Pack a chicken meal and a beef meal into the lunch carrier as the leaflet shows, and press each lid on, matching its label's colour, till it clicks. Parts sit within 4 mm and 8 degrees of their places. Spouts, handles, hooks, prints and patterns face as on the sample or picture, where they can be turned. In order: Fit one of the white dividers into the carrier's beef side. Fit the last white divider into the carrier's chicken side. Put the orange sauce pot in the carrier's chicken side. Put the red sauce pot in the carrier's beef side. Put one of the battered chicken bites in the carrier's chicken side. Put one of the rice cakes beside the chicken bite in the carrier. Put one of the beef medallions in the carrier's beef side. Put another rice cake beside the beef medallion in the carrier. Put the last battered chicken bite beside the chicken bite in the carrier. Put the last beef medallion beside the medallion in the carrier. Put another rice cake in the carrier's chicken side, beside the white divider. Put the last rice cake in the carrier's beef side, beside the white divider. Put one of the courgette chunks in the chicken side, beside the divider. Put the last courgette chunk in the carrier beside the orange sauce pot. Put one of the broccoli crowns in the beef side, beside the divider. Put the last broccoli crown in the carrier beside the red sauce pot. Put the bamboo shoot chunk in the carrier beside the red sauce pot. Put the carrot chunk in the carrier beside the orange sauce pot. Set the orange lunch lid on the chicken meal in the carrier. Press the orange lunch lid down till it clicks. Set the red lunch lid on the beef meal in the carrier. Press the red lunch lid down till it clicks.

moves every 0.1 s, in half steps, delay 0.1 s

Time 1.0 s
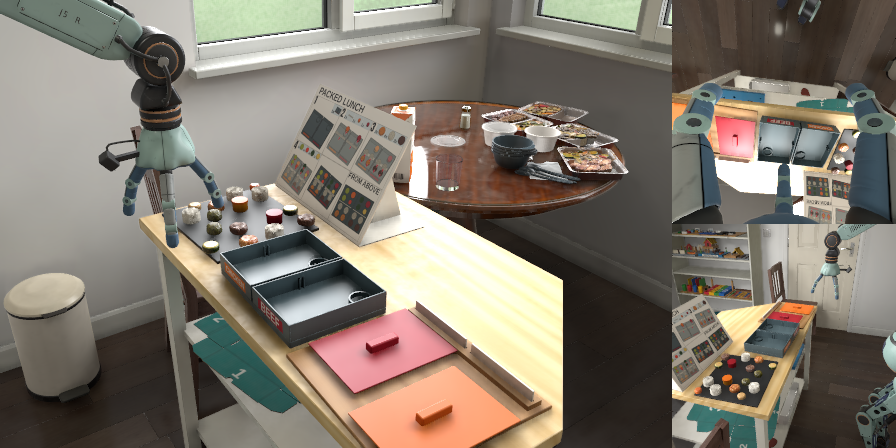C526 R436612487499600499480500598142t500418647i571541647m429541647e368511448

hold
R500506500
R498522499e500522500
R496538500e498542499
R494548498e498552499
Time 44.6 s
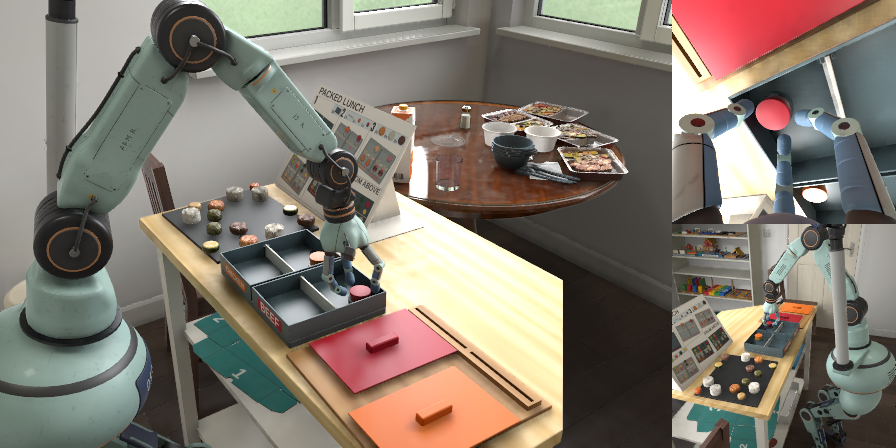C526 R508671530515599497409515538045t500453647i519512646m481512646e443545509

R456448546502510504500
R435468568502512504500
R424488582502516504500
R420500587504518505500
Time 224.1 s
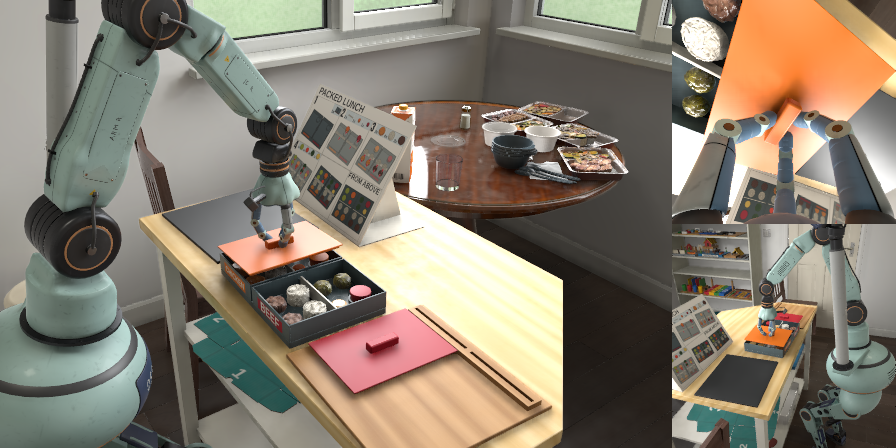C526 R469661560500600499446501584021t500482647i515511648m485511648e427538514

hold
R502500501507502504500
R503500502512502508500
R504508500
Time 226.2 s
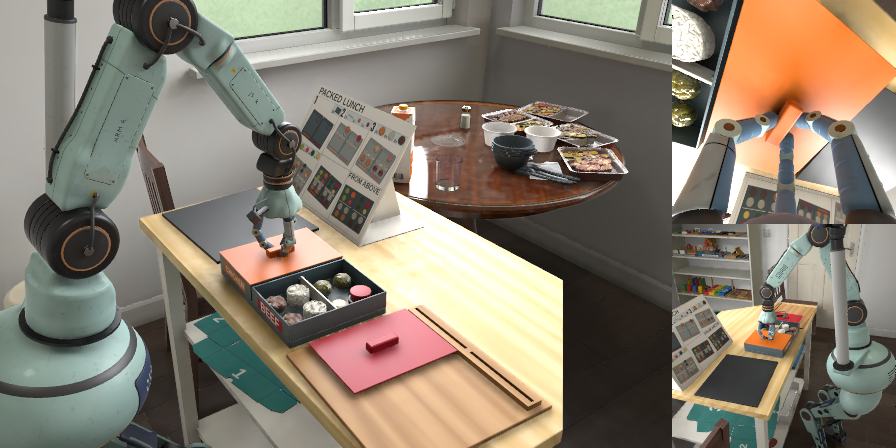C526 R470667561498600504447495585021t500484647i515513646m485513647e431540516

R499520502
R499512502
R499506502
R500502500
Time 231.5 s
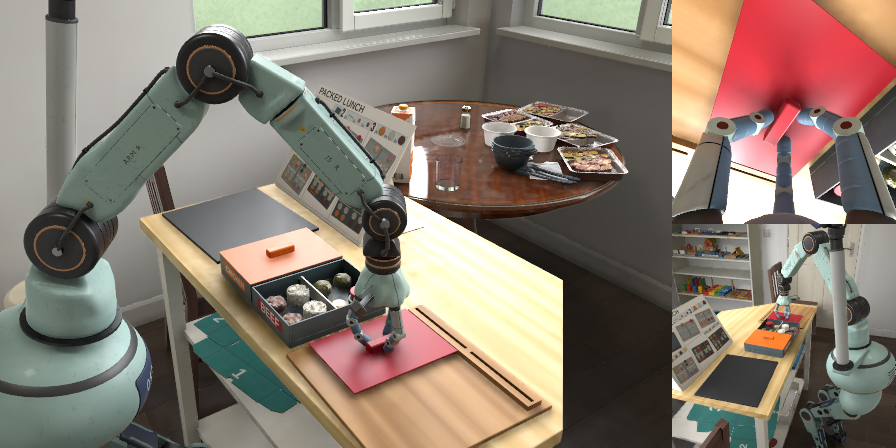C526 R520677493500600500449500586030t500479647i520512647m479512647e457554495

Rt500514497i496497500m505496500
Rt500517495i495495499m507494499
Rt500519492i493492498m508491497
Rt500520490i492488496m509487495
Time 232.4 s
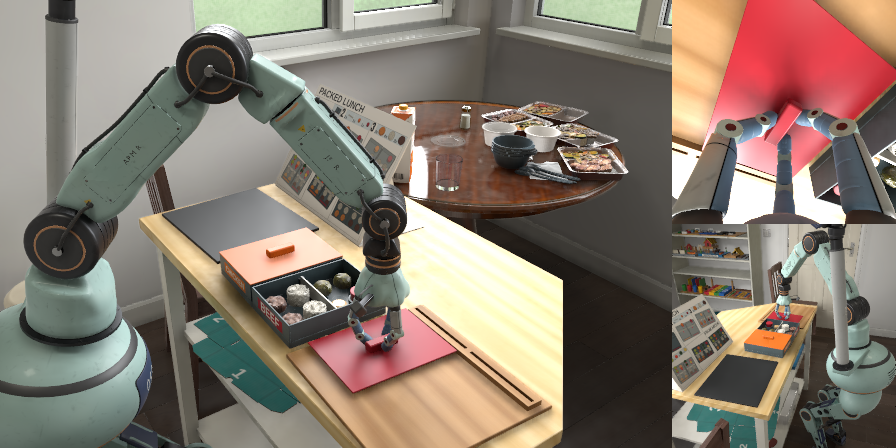C526 R520677493500600500449500586025t500483648i519512647m481511647e457554495

R500466500
R500440500
R495422504
R481422521
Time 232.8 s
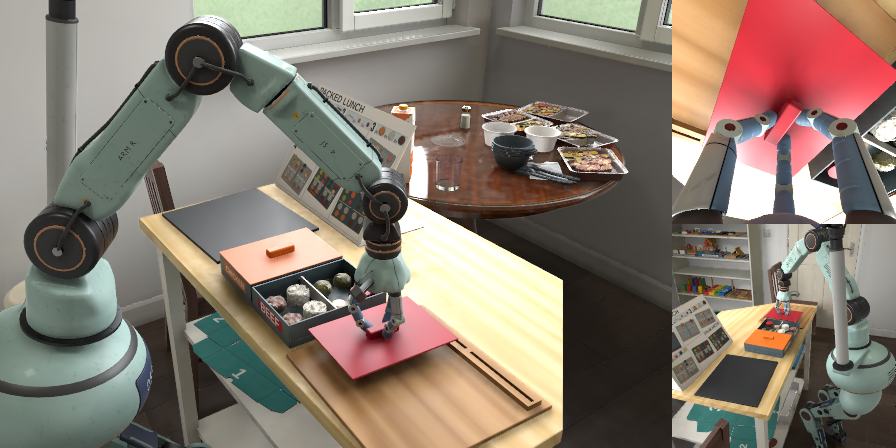C526 R520667493500600500449500586025t500483648i519511647m481511647e453551495

R463434543
R446460565500498500500
R436486578
R432500583
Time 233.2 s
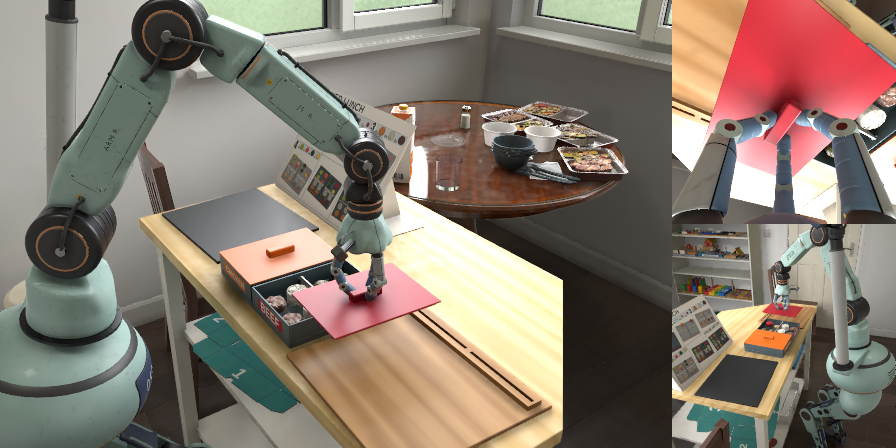C526 R511656504501600499448501586025t500483648i519511647m481511647e441542498

R431502581
R434506576
R441514569502498501500
R456524553
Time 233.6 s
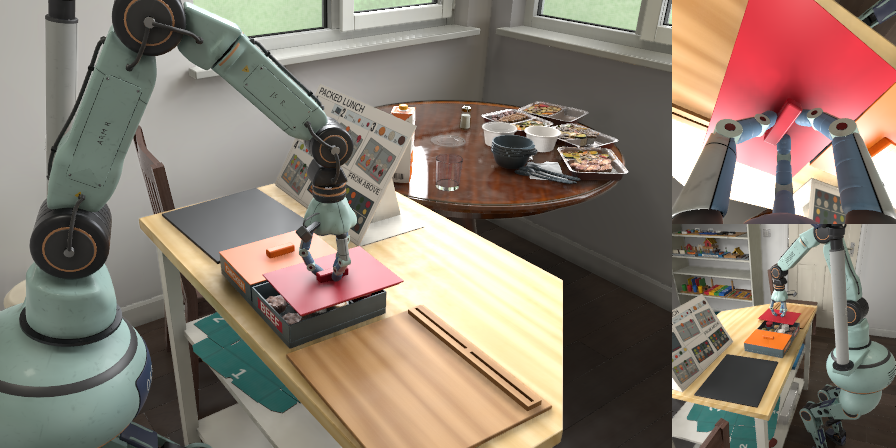C526 R496657521501600499448501586025t500483648i519511647m481511647e432538502

R475528531
R490520512
hold
hold
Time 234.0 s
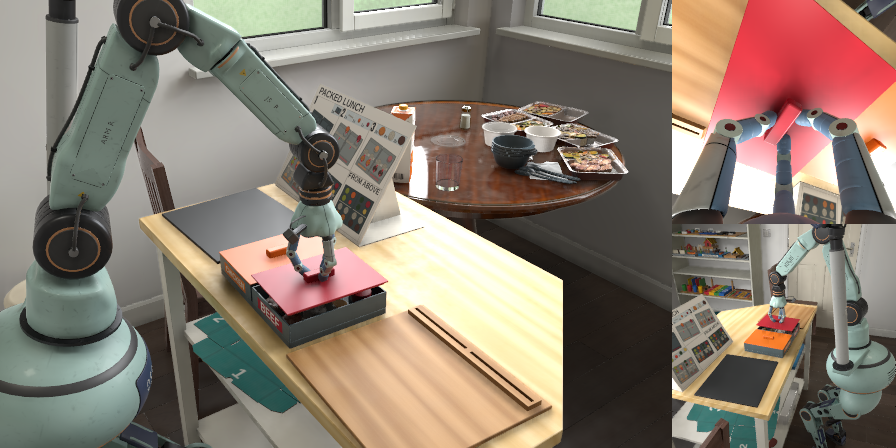C526 R491661527501600500448501585025t500483648i519511647m481511647e432538504

R500498500
R500500500
R500508500500498500500
R499516502500496500500
R499516502
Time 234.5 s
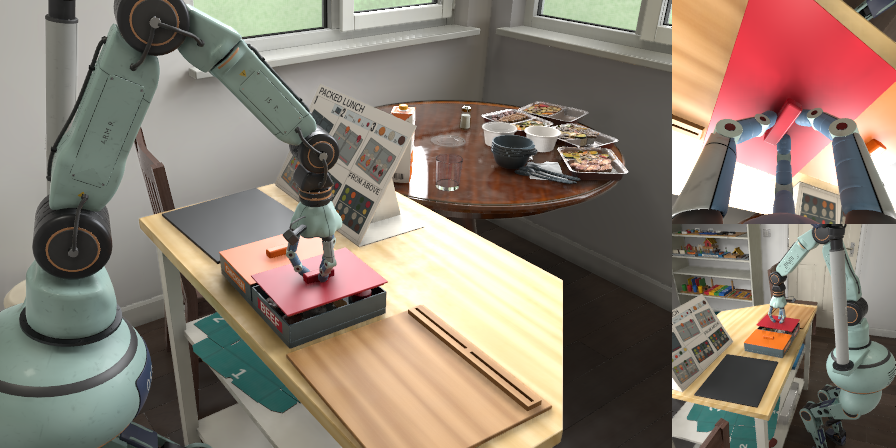C526 R491662527501600500447500585025t500483648i519511647m481511647e433538505

R500514500
R500512500
R500508500
R500506500
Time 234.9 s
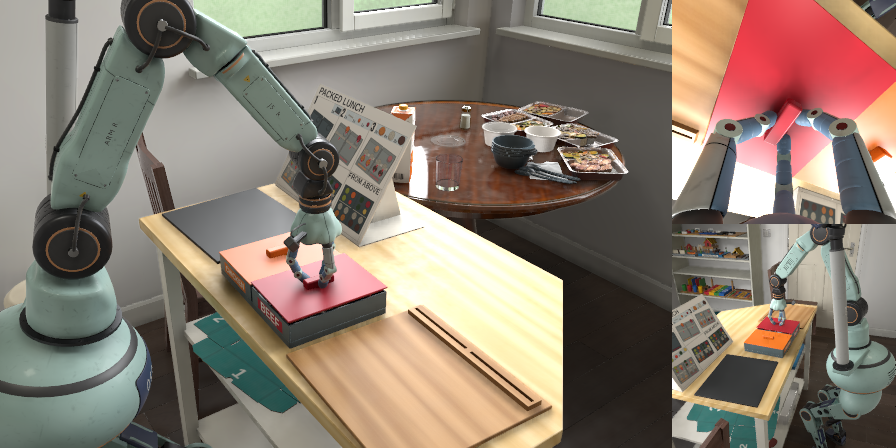C526 R491665527501600500446500584025t500483648i519511647m481511647e435539505

R500506500
hold
hold
hold
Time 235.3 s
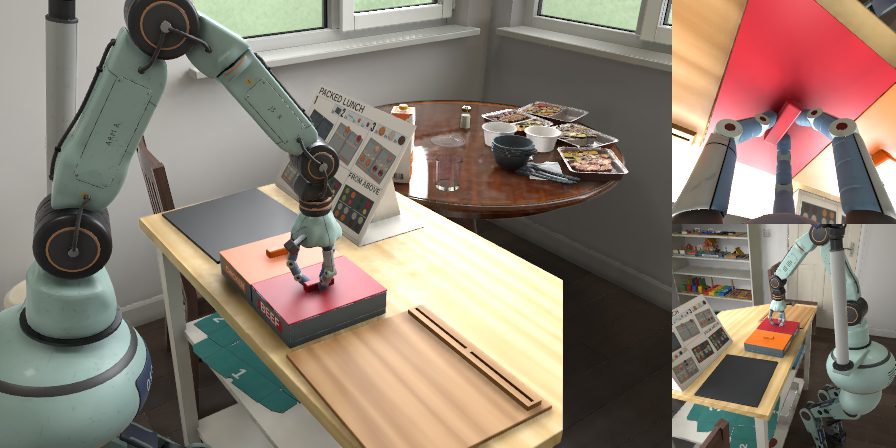C526 R491667527501600500446500584025t500482648i519511647m481511647e435540506

R501506498499500497500
R501512498
R500516500
R502520501t500507498i500498500m502499499
R502524501t500510497
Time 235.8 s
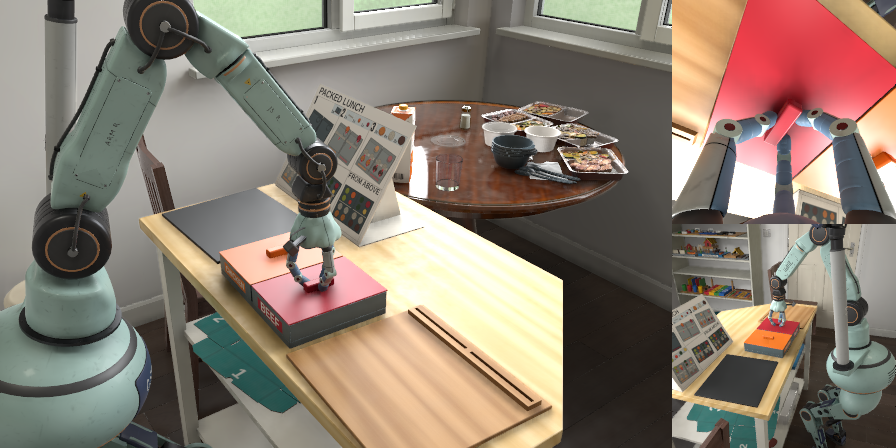C526 R491667527502600499446502584025t500483647i518511646m481511647e436540506

R502526501t500513496i499496500m503497498
R502526501t500515496i499494501m504494498
R501524503t500516495i498491501m505491498
R501518503t500517494i498487500m505487497
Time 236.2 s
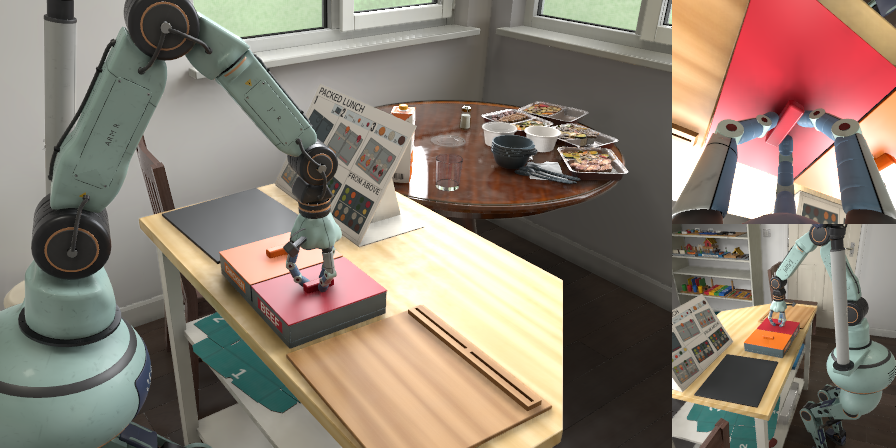C526 R491667526502600499446502584025t500485647i519514646m481514647e436540506

R500510504
R501504503
R501500503
R501500503t500503497i499497498m501496499
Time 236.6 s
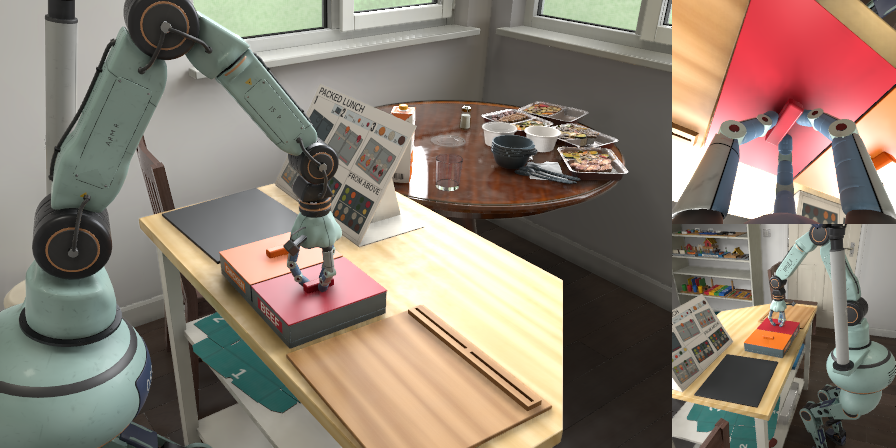C526 R491667527502600499446502584025t500484649i519513648m481513648e436540506

Rt500504495i500495497m502494498
Rt500504495i501494497m502492497
Rt500509492i499492496m503490495
Rt500509495i498495498m503494497
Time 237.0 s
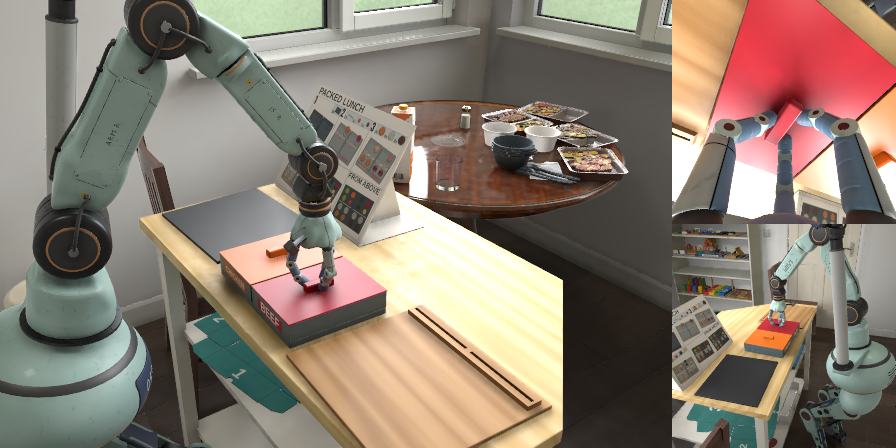C526 R491667527502600499446501584027t500482647i520512647m481512647e436540506

Rt500503499i499498500m501498500
R501496498t500499501i501501501m499501501
Rt500497501i503502501m497502501
Rt500495500i505503500m495502500
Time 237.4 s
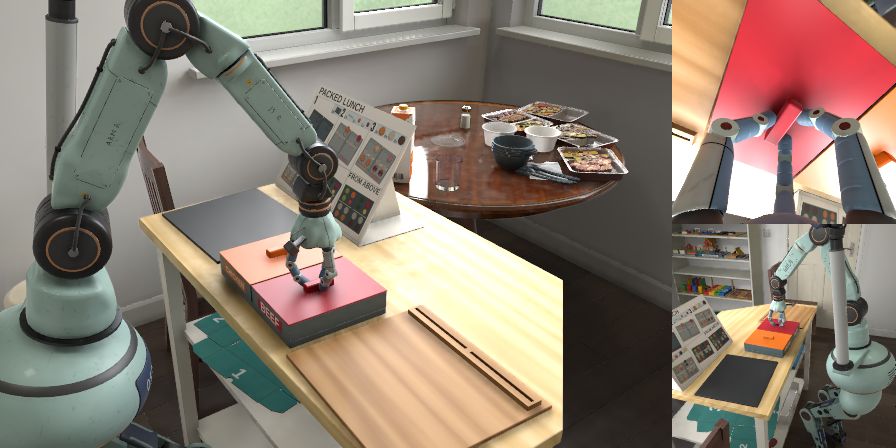C526 R491667527502600500446501584028t500481647i520513647m481513647e435540506

Rt500485500i513506500m487506500
R500500500t500488500
Ri504501500m494502500
Ri498498500m500499500
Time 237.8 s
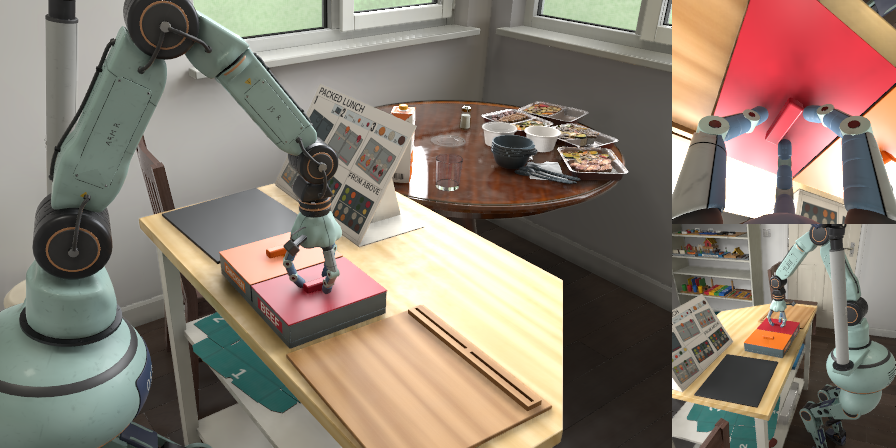C526 R491667527502600500446501584051t500468647i530518647m471518647e435540506

hold
R500498500
R500488500
R498476499
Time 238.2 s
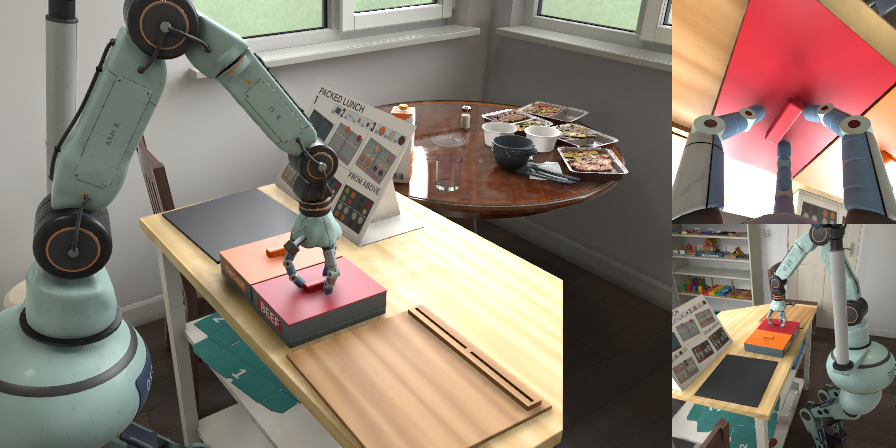C526 R491667527502600500446501584051t500467647i529517647m471517647e435540506

R495456497
R490440493
R468434479
R447434464
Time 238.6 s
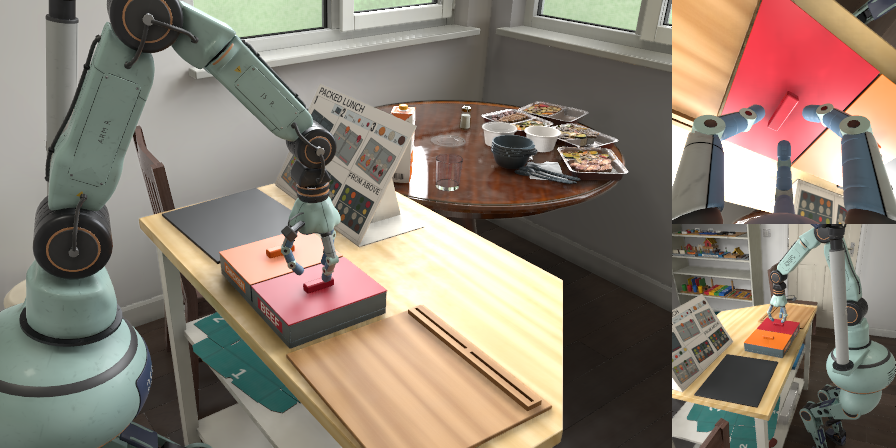C526 R490658526502600500446501584051t500467647i528516647m471517647e429536503

R437436457
R436442456
R447456464
R464468474
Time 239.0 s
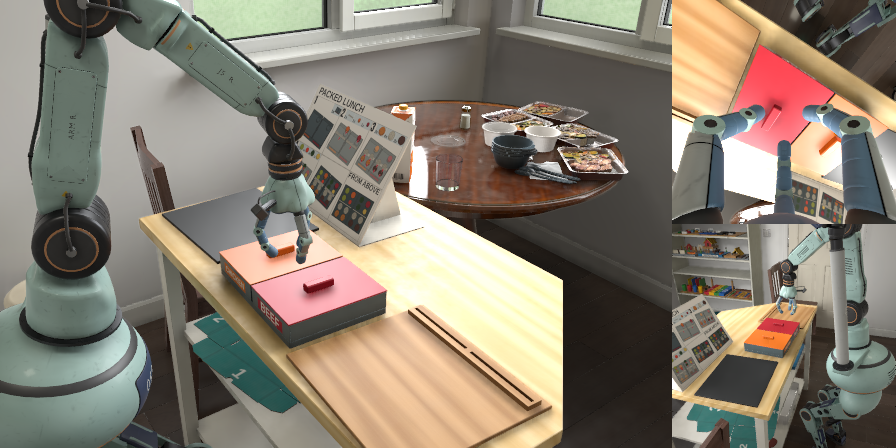C526 R477644518503600500446501584051t500467647i528516647m471517647e409530496

R482484488
hold
hold
hold
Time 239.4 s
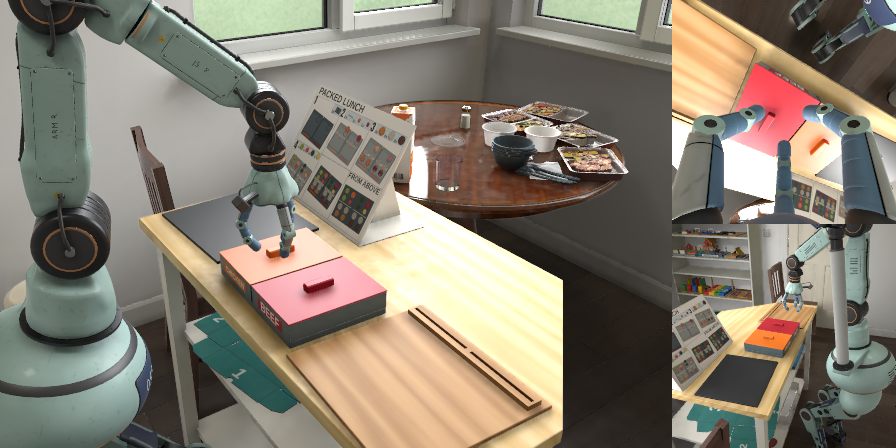C526 R472640514502600500446501584051t500467647i528516647m471517647e401529494

hold
hold
hold
hold
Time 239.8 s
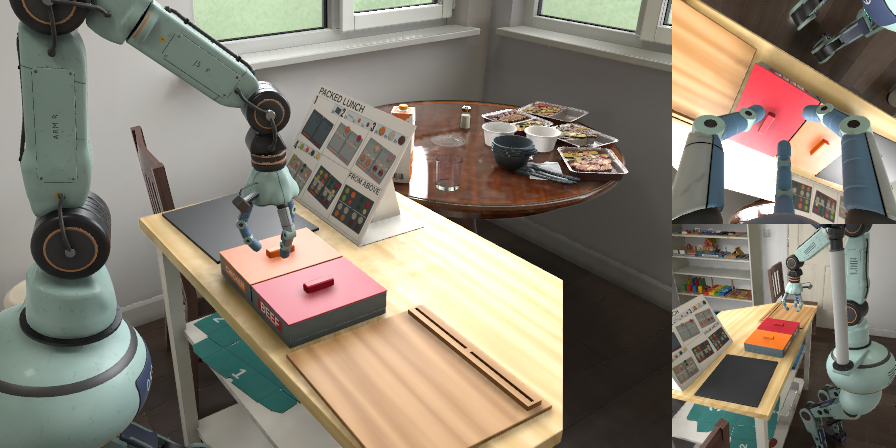C526 R472640514502600500446501584051t500467647i528516647m471517647e402529494

hold
hold
hold
hold
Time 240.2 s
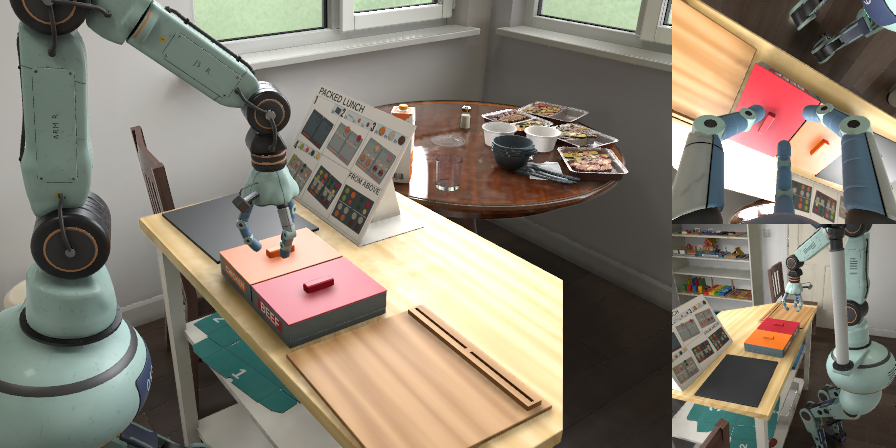C526 R472640514502600500446501584051t500467647i528516647m471517647e402529494

done
